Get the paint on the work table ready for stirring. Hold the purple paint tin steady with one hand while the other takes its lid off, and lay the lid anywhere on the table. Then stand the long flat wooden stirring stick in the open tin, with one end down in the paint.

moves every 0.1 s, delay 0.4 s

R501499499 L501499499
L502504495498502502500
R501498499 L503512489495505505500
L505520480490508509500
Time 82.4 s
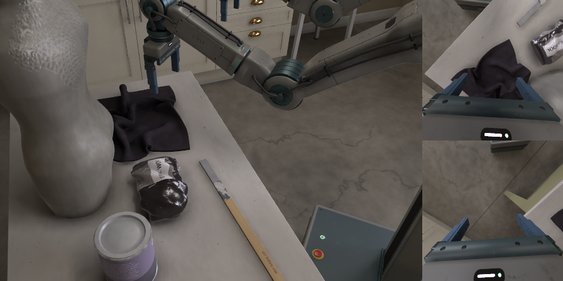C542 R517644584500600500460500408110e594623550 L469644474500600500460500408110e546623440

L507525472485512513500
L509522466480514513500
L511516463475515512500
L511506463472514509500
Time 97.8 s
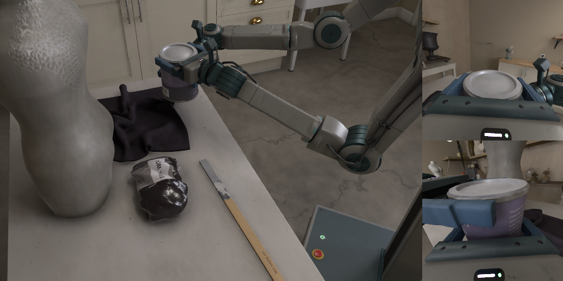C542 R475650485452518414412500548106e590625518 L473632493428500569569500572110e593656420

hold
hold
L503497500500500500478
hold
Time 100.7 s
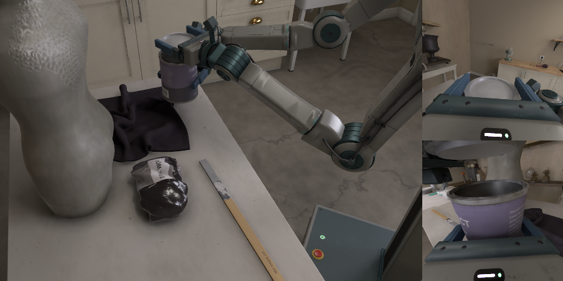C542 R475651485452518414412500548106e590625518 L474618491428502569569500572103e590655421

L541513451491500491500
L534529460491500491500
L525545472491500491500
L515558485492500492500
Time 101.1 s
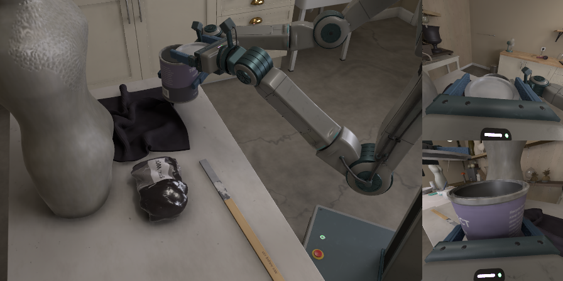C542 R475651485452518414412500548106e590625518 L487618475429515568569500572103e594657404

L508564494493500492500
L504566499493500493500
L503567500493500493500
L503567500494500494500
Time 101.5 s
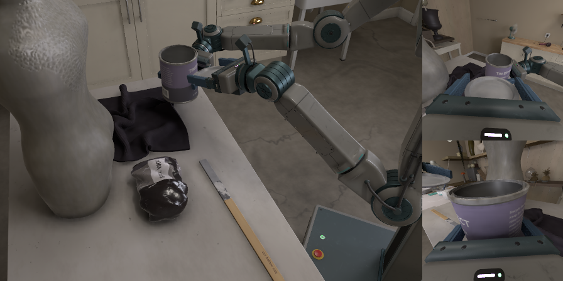C542 R475651485452518414412500548106e590625518 L497630461431530566569500572103e601655382

L503565499494500494500
L503560500495500494500
L503553500495500495500
L503542500
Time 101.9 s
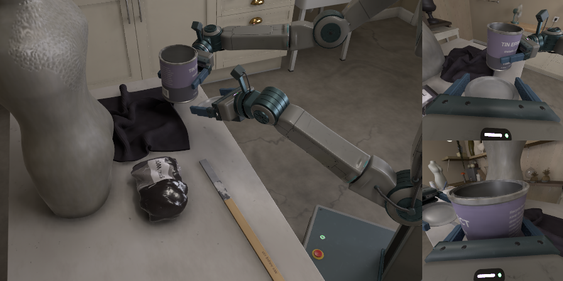C542 R475651485452518414412500548106e590625518 L498653461434541563569500572103e609657383

L502531500498500498500
L502522500
L502517500499500500510
L502510500
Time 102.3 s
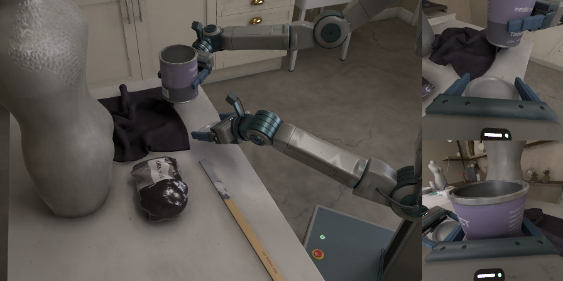C542 R475651485452518414412500548106e590625518 L498674461437549560569500572103e614658387

hold
hold
hold
hold
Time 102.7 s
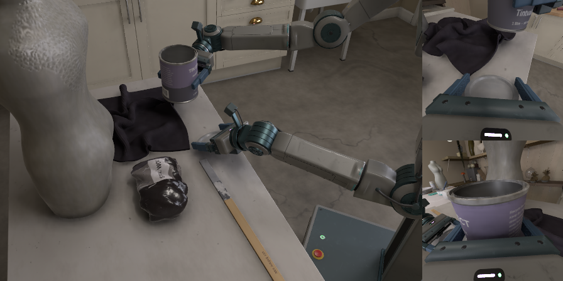C542 R475651485452518414412500548106e590625518 L498683460437550560569500572103e615658389

hold
L505487497
L509476494
L512461491
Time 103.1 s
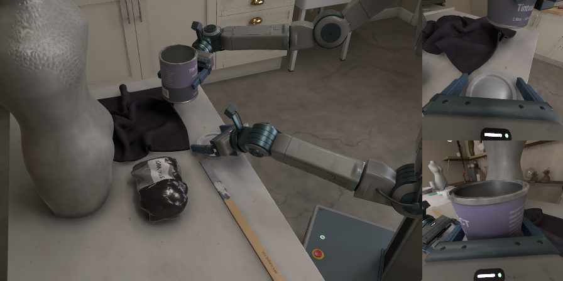C542 R475651485452518414412500548106e590625518 L498684461437550560569500572110e615658389

L513451492502500501500
L505441502505500505500
L495436516510500510500
L482433532515500516500
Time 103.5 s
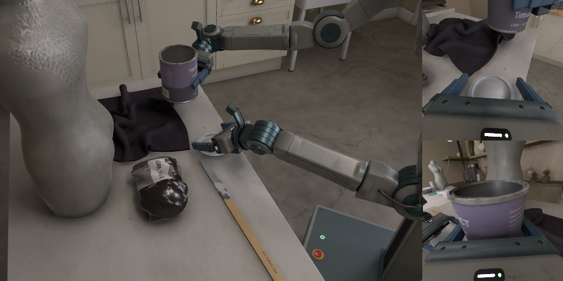C542 R475651485452518414412500548106e590625518 L499679459437550560569500572110e616658388

L474433543518500520500
L472437546519500521500
L474443542518500519500
L480454533514500515500
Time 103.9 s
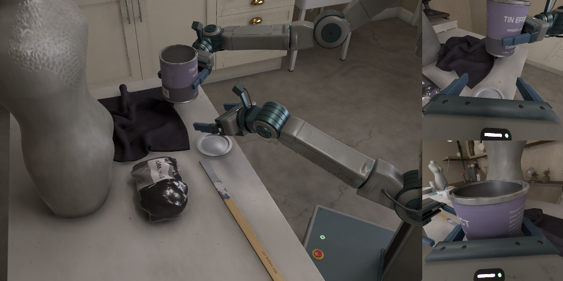C542 R475651485452518414412500548106e590625518 L500660461434541563569500572110e615657384

L487465523510500511500
L494479513506500507500
L499489505
hold
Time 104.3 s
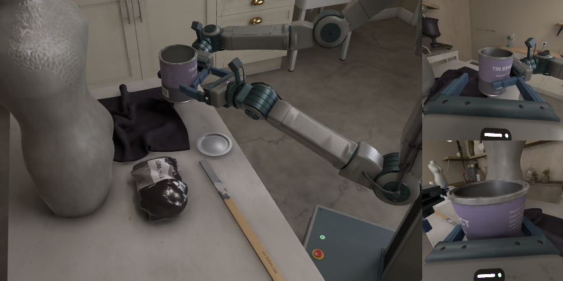C542 R475651485452518414412500548106e590625518 L490639476428511569569500572110e609659399

hold
hold
hold
hold
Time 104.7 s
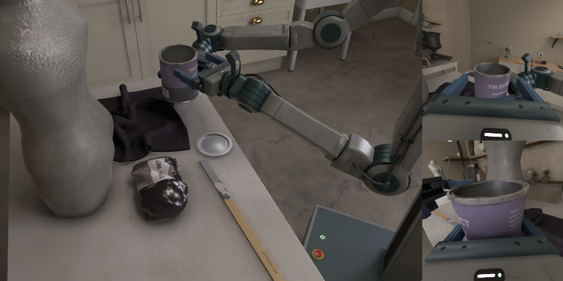C542 R475651485452518414412500548106e590625518 L487633480428501569569500572110e606659406

L502499501
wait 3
L497502507
L490505513
L484506519500500501500
L481504521
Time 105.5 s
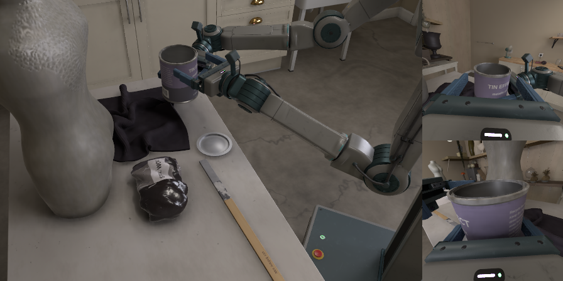C542 R475651485452518414412500548106e590625518 L487633480428500569569500572110e606659406

L481501521
L482499520
L484498517
L487497514
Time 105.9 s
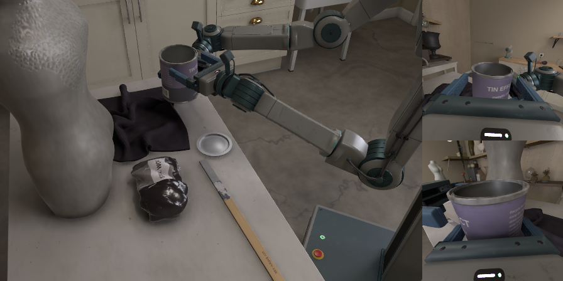C542 R475651485452518414413500548106e590625518 L482635485428500569569500572110e603659410

L492497509
hold
hold
L503498500500500500478
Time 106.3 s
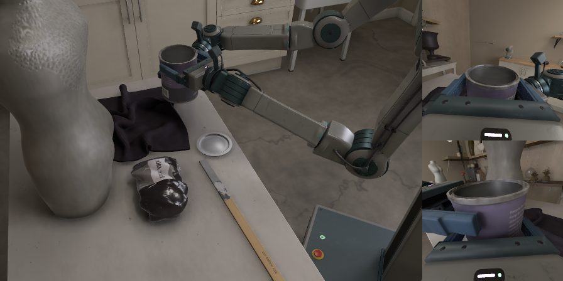C542 R475651485452518414412500548106e590625518 L475636492428500569569500572110e597657417

hold
hold
hold
L502498501
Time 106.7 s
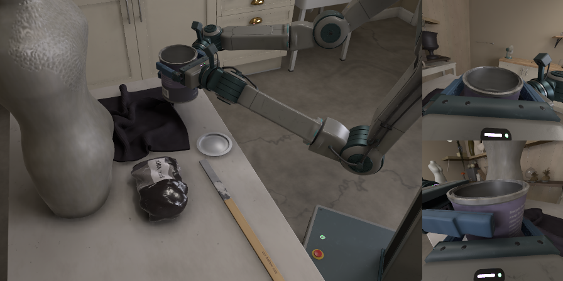C542 R475651485452518414412500548106e590625518 L473636493428500569569500572110e595657420

hold
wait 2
R503496500500500501510
hold
hold
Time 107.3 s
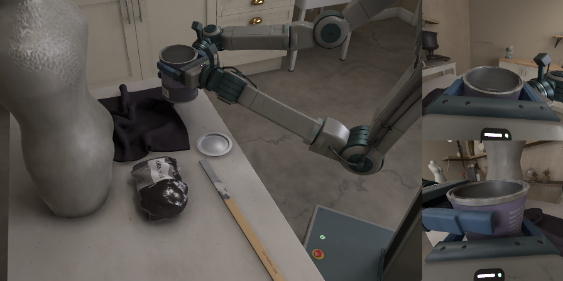C542 R475651485452518414412500548106e590625518 L474636493428500569569500572104e595657420

hold
R503497500500500500500
hold
R506498505
R510496513
R515493524 L502490500
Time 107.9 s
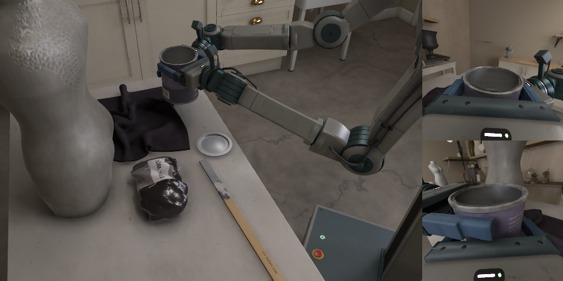C542 R475650485452518414412499548110e590625518 L474637493428501569569500572104e595657420

R521491534 L502482500
R525490541 L502472496
R527489543 L500463489501499501500
R526489544 L497464475501498502500
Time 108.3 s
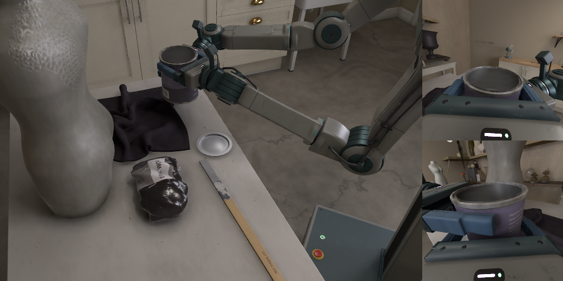C542 R476650487452518414413500548110e591626518 L474637493428500569569500572104e595657420

R525488543 L492474460501497502500
R523490538 L490487447501497502500
R519491530 L490495440502498502500
R514494520 L493498437502498502500
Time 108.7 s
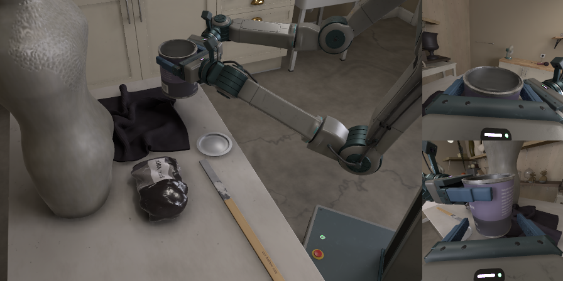C542 R483648499452518414413500549110e597632523 L473630492428500569569500572104e593656419

L496498437501498502500
L500498437501498502500
L503497438501498502500
L505496438501497502500
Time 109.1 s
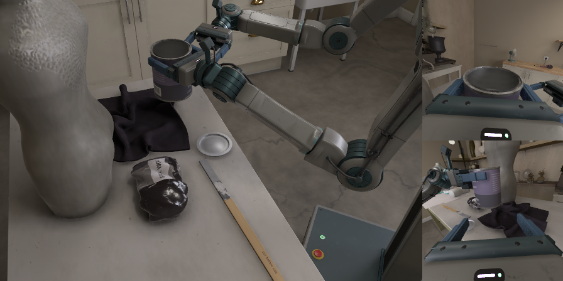C542 R490645513452518414413500549110e603637530 L470624476426498567567500574104e588655403

L507495438500497502500
L507495439500496501500
L507495438500495501500
L505494438500493501500
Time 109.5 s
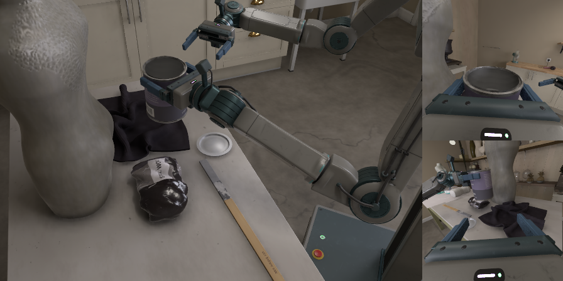C542 R492644516452518414413500548110e604637532 L468625454425496566566500575104e588650377

L502494437500491501500
L498494439500489500500
L494494440500487500500
R502498502 L491494441500485499500
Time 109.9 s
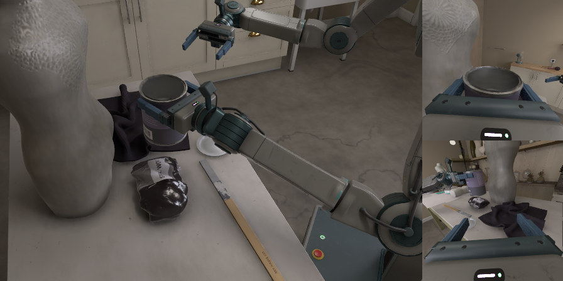C542 R492644515452518414412500548110e604637532 L469625432422496562563500578104e590639352

L488495439499481499500
L485496437499479499500
L484497435499477499500
L484497434500477499500
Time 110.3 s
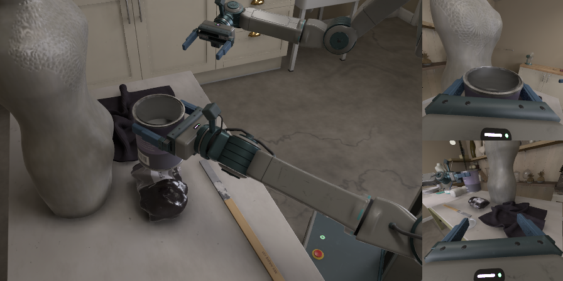C542 R492644515452518414412500548110e604637532 L468624410416495553553500585104e592622332

L485496435500476499500
L487497436500476499500
L489499439500476499500
L492505447500478500500
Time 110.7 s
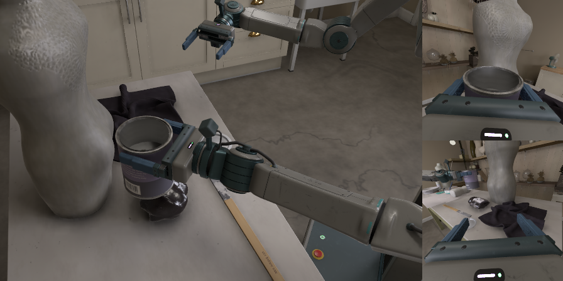C542 R492644516452518414412500548110e604637532 L463623389405498532532500595104e591608323

L495515461500484500500
L498524476501490500500
L500530488501495500500
L502531496
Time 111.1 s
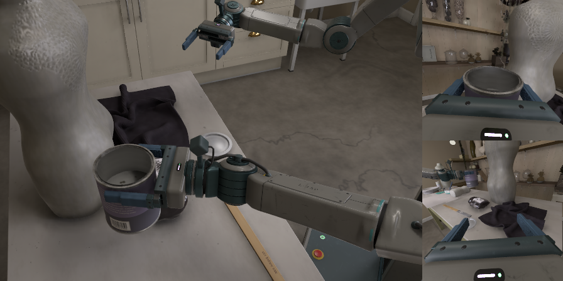C542 R492644516452518414412500548110e604637532 L457624366400500505505500600104e589601320

L503531500
L503530502
L503530501
L503530501
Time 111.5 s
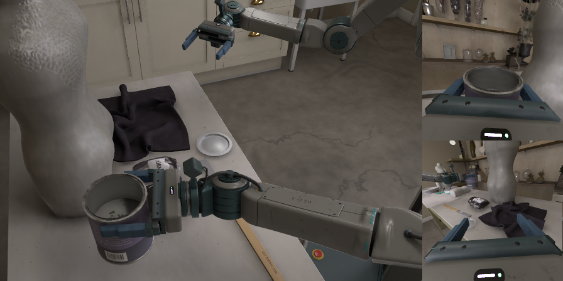C542 R492644516452518414412500548110e604637532 L455631355401500490490500599104e590610325

L503529501
L503526502
L503520502
L502514501
